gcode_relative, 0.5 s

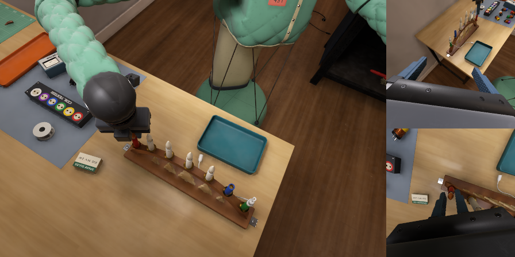R 617 -600 145, -17 3 -98, 14 99 1, 22. L 805 -61 334, 8 -78 -63, -95 13 -28, 110. Camera 916 -523 680, -48 14 -87, 16 98 7

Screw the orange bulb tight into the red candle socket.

T1 G91 G1 X0.8 Y1.4 Z1.0 A0.5 B3.0 C0.2 S21.9
T2 G91 G1 X-1.4 Y1.3 Z1.3
